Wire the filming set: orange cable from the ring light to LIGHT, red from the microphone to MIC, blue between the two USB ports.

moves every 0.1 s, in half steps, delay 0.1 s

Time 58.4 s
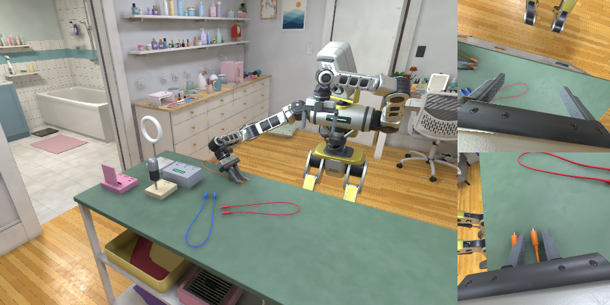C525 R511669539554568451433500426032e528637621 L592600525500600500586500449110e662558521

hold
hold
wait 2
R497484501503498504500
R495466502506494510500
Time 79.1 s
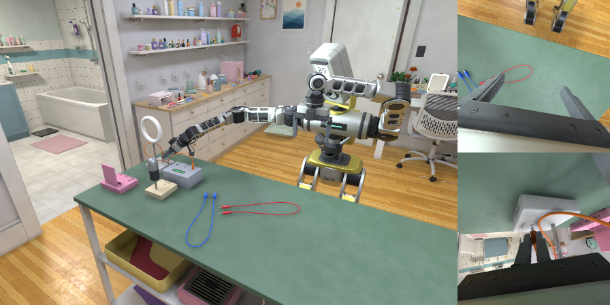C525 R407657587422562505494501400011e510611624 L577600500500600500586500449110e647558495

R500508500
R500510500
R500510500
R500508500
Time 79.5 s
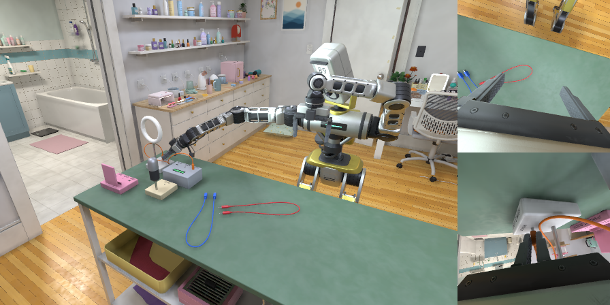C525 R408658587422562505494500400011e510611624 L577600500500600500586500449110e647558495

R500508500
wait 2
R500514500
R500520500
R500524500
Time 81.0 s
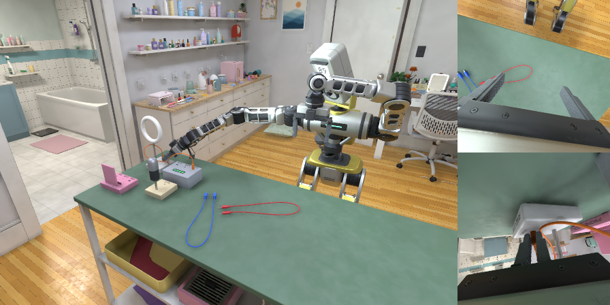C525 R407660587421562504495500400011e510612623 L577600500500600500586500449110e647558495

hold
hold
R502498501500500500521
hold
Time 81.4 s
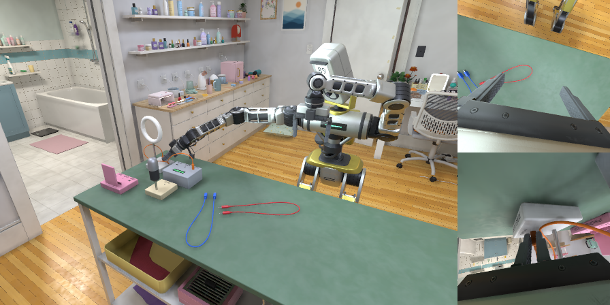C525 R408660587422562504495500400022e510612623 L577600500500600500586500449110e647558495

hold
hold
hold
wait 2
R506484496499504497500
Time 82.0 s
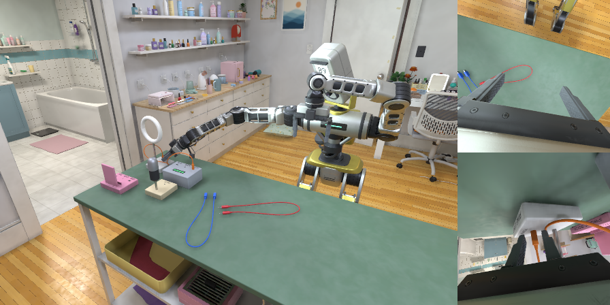C525 R408660587422562505495500400032e510612623 L577600500500600500586500449110e647558495

R516466494499510497500
R527448491497516496500
R535434483493522492500
R540422477490528493500
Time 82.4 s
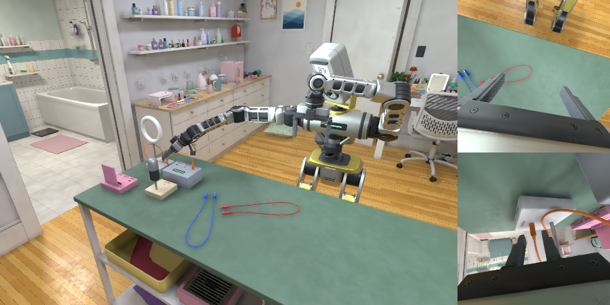C525 R411653586423564509488499401032e511610624 L577600500500600500586500449110e647558495

R545418471487532494500
R547420467483532494500
R547424467483532494500
R545428466483532494500
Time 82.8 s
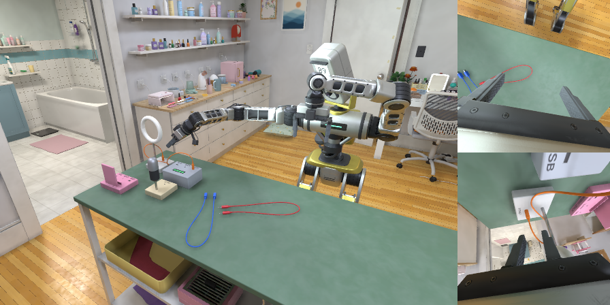C525 R422634579431570520463489408032e509607619 L577600500500600500586500449110e647558495

R544432464480532495500
R544436464478530496500
R542438463478530496500
R542442463478530496500e495468455
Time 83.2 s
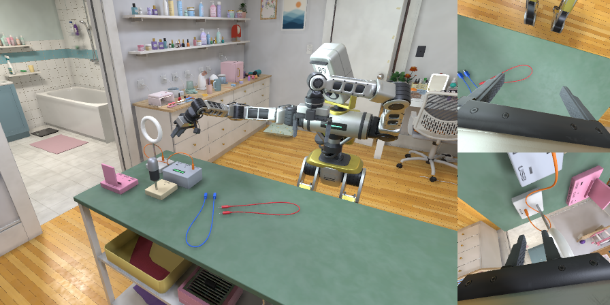C525 R431620573438575523445479419032e508604613 L577600500500600500586500449110e647558495

R543446461478528496500e498468459
R542448463478526496500
R541452462475526497500
R541456462475526497500
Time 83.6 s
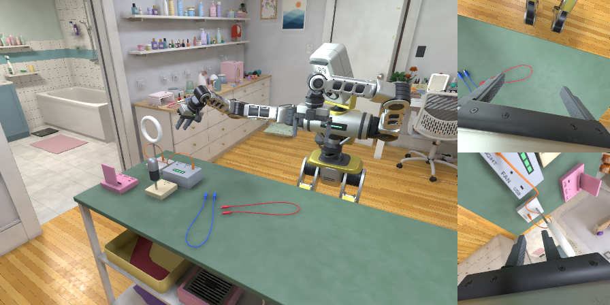C525 R440608564445581522428468438032e507598604 L577600500500600500586500449110e647558495

R539458461475526497500e506466474
R540462459474526499500e507464481
R540466459474526499500e509470486
R541474457474524499500e508472488
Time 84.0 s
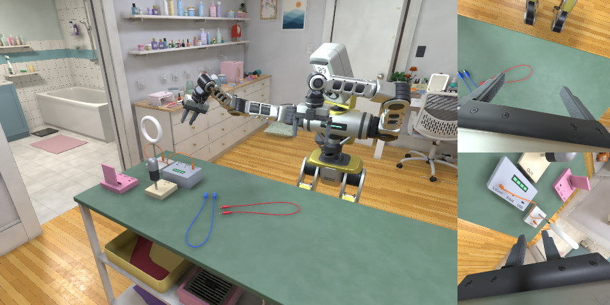C525 R450597554451586515416458464032e508590597 L577600500500600500586500449110e647558495

R541478457473526500500e507476490
R541484457473526500500e504484491
R540492455473524500500e503490495
R539502452473524500500e502492496
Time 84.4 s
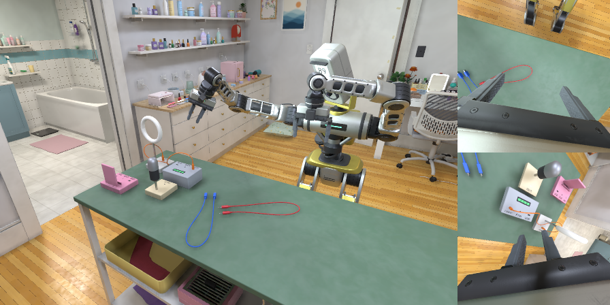C525 R458593546453588508412454487032e510587595 L577600500500600500586500449110e647558495

R539510452475526501500e503494499
R537520451474528503500e502498501
R537530451474526503500
R536540449474526503500
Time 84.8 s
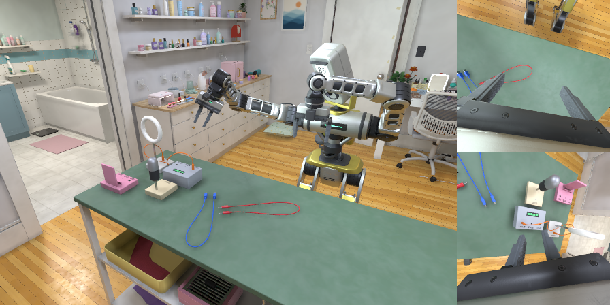C525 R467595535452588499413453514032e510585595 L577600500500600500586500449110e647558495

R534548448474528503500
R532554447475526506500
R532560449475526506500
R530564448473526505500
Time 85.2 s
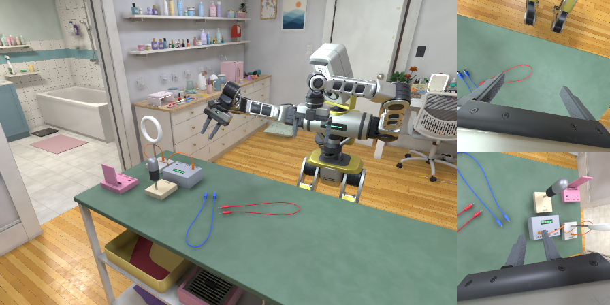C525 R475607522447585492421455542032e509592592 L577600500500600500586500449110e647558495

R528566447473526505500
R527564449474526503500
R526562450472524502500
R525558452472524502500
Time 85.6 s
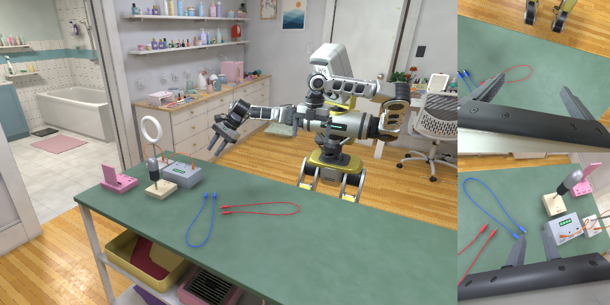C525 R481620512443581487432463563032e508596589 L577600500500600500586500449110e647558495

R524556454472526502500
R522554455472526502500
R522554455475526501500
R521556457476528499500
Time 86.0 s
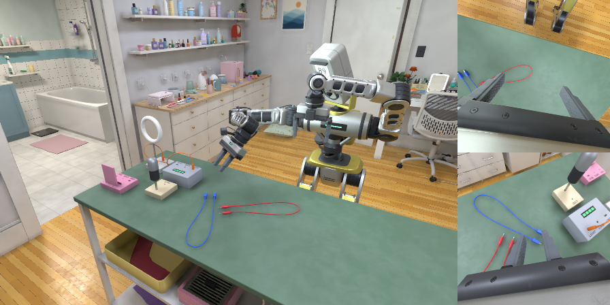C525 R487634501438576481448479583032e509604581 L577600500500600500586500449110e647558495

R520558459478528500500
R516560463479530501500e516526459
R517562466481530502500e519528456
R513562473485528504500e520528459
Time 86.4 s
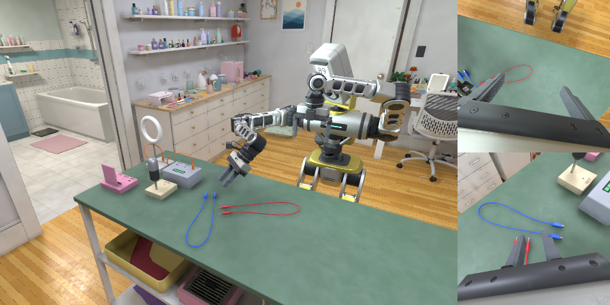C525 R490645493434573482466492594032e512609573 L577600500500600500586500449110e647558495

R510558480488526506500
R505546489493520505500
R503536495497512505500
R500520500
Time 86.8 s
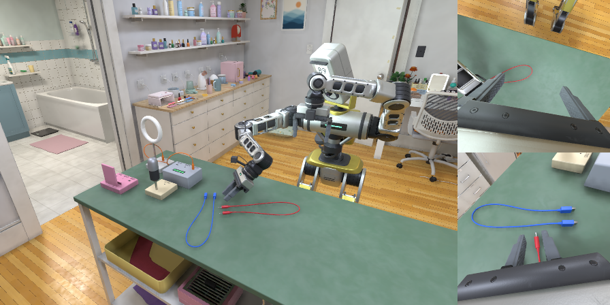C525 R492659488429569490485500599032e517616564 L577600500500600500586500449110e647558495

R500506500500502500500
hold
hold
R497512501499500502500
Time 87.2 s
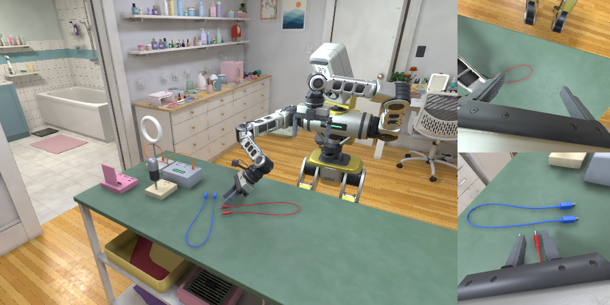C525 R493660488428569491487500599032e517616564 L577600500500600500586500449110e647558495

R497526501
R499534502
R500532500
R500524500
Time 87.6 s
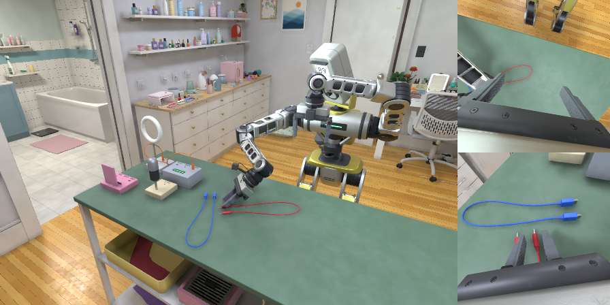C525 R492666488428568491487500599032e517619564 L577600500500600500586500449110e647558495

R500516500
hold
R500502500
hold
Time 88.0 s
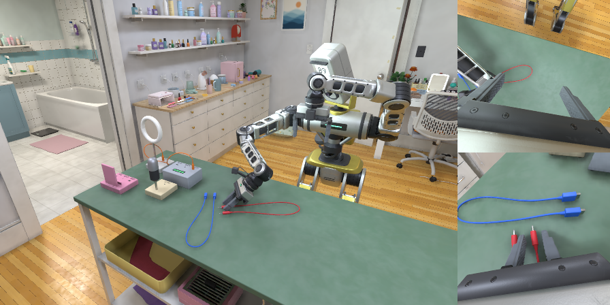C525 R492669488428568490487500599032e518620563 L577600500500600500586500449110e647558495

hold
R500500500500502500468
hold
hold
hold
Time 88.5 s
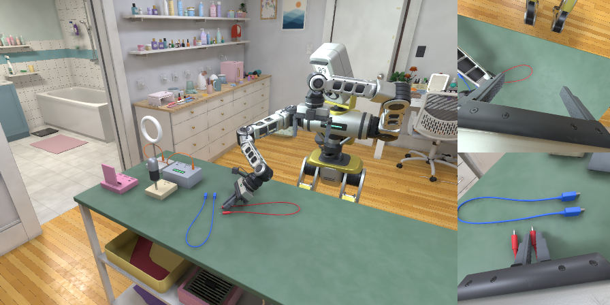C525 R492669488428568491488500599011e518620563 L577600500500600500586500449110e647558495

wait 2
R498482499501494498500
R496462498502488496500
R490446502505482494500
R480436508511478496500
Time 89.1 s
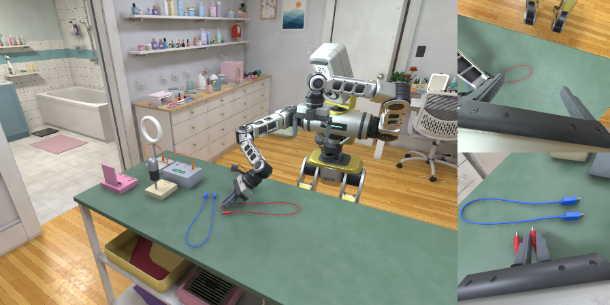C525 R492663488430570487482499598011e515616566 L577600500500600500586500449110e647558495

R473434514514472498500
R471438519519470498500
R468442520521470499500
R468448520522472500500
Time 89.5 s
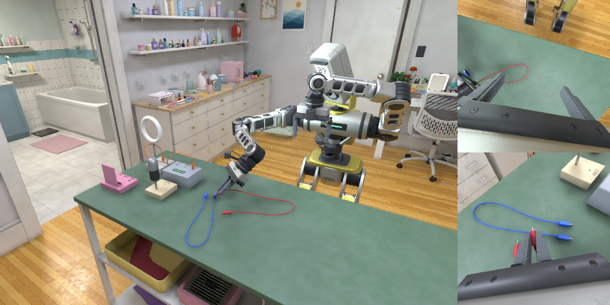C525 R487651491434573482464490593011e512611572 L577600500500600500586500449110e647558495

R469452523524472501500
R470456525524472501500
R471458528525474499500
R473460527525474499500
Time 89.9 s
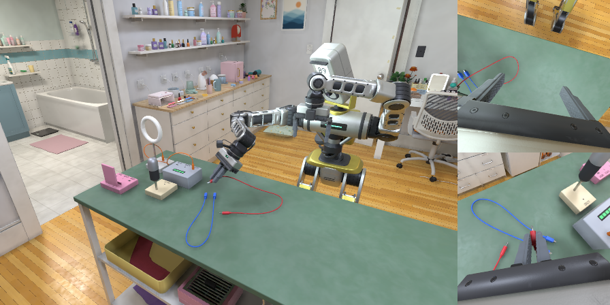C525 R479639497438576481443473578011e510603579 L577600500500600500586500449110e647558495

R477460529525474499500
R478462532527474500500
R482462533527474500500
R486462533525474499500
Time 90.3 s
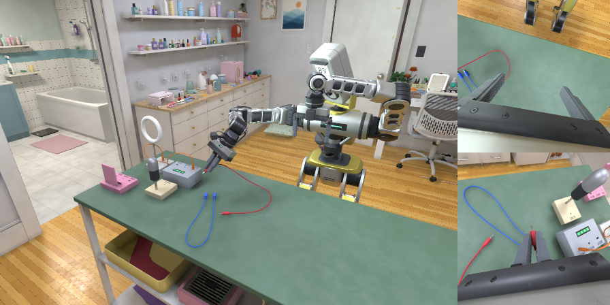C525 R474630503442580485429459558011e509599583 L577600500500600500586500449110e647558495

R490460535526474497500
R493460537526474497500
R498462537523474498500
R500462538523472498500
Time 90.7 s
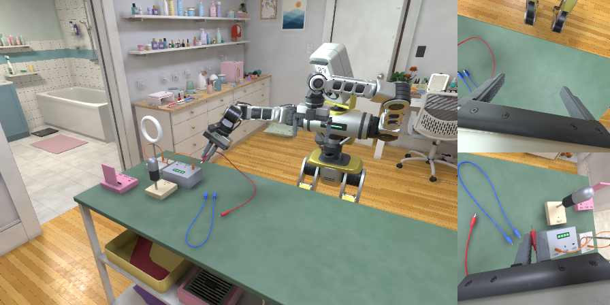C525 R472622510445583489420453537011e509595586 L577600500500600500586500449110e647558495

R501462538524472496500
R504464538524472496500
R502468537523472498500
R502470537523472498500
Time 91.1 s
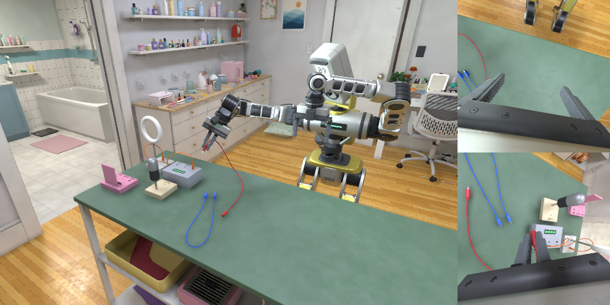C525 R472614519449586493414450510011e509592590 L577600500500600500586500449110e647558495

R503474535523472498500
R501478534523472498500
R498482532525472499500
R495488529524472501500
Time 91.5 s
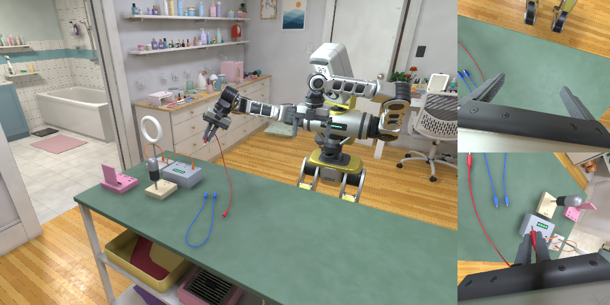C525 R473608527451587497414452483011e509589594 L577600500500600500586500449110e647558495

R492492525522472500500
R489496523524472501500
R481504520524474501500
R475510515523474502500e502494505
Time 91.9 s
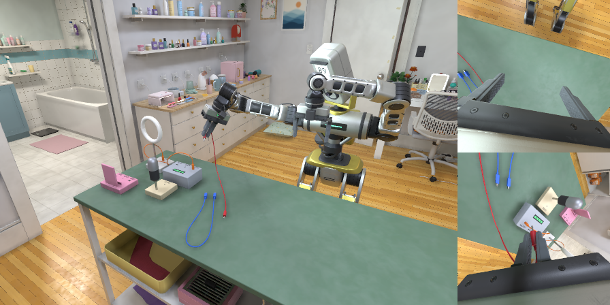C525 R471606532451587503421457456011e509588596 L577600500500600500586500449110e647558495

R469518509525474503500
R464524505525474503500
R456532499525474503500
R450538498525472503500
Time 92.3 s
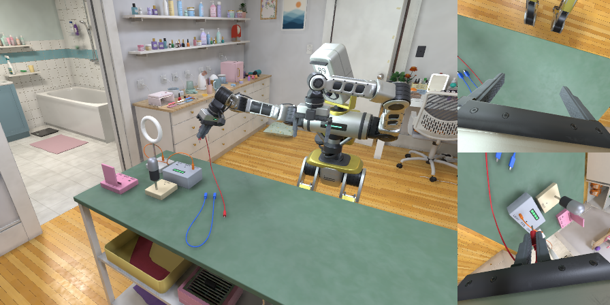C525 R464610535449585510433467434011e509588595 L577600500500600500586500449110e647558495

R445544493523472502500
R440548491522472504500
R434556486522472504500
R431560482522472504500
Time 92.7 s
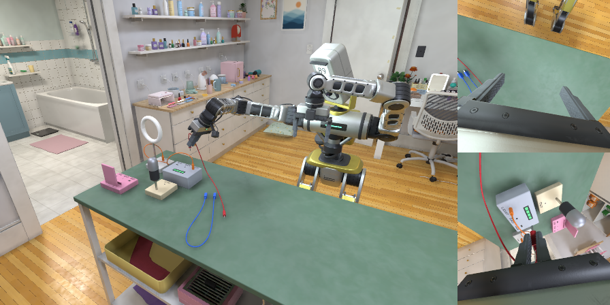C525 R452619534444582514449480416011e509591591 L577600500500600500586500449110e647558495

R429566481520470505500
R427570480517468506500
R428574478514468507500
R433576478513468506500
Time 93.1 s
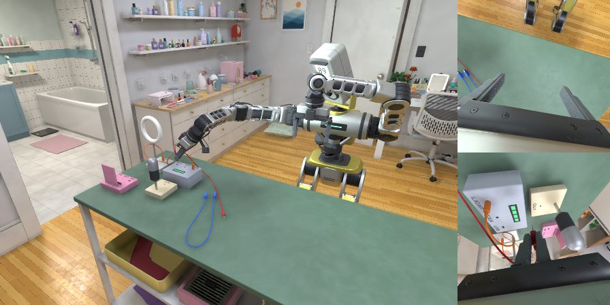C525 R434636529438577513472494404011e510599580 L577600500500600500586500449110e647558495

R445572480508470506500
R459564484505474507500
R474548490503480508500
R487532494500486504500
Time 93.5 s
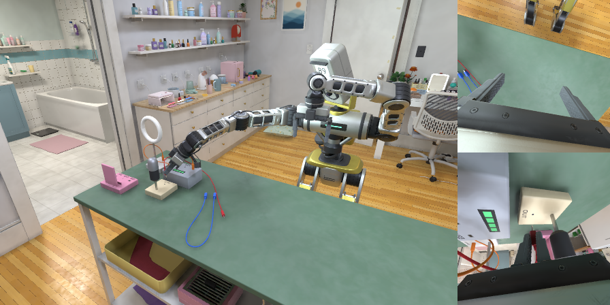C525 R423651526432574505493501400011e511606575 L577600500500600500586500449110e647558495

R496516498499494502500
R499506497
hold
hold
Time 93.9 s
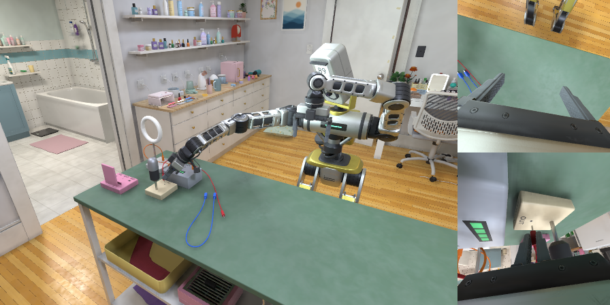C525 R422654525431572502497500400011e511608575 L577600500500600500586500449110e647558495

R502504501499500502500
R502508501
R500510500
R500510500
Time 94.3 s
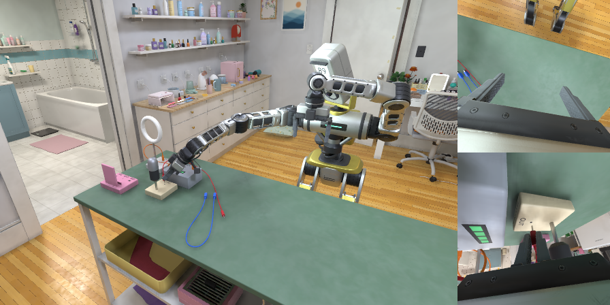C525 R423655525430572501498500400011e510608576 L577600500500600500586500449110e647558495

R500510500
R500508500
R500508500
R500508500
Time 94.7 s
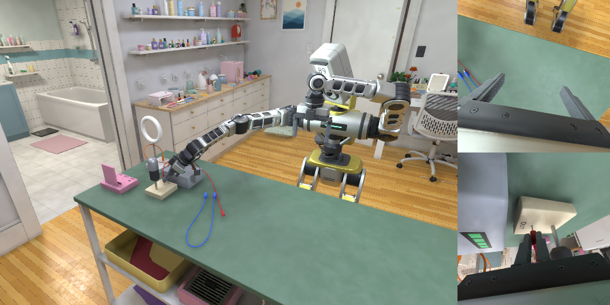C525 R423657525430572502497500400011e511609576 L577600500500600500586500449110e647558495

hold
R501506498
hold
hold
R500510500
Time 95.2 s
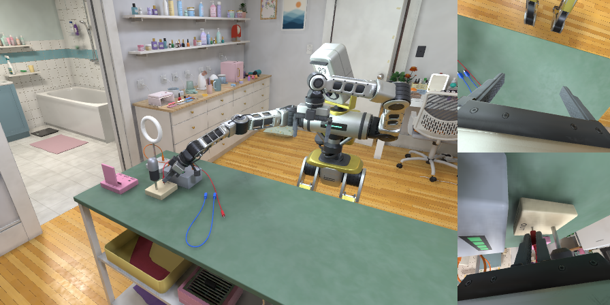C525 R422657525430571502497500400011e511609576 L577600500500600500586500449110e647558495

R500516500
R500520500
R500520500
R500524500
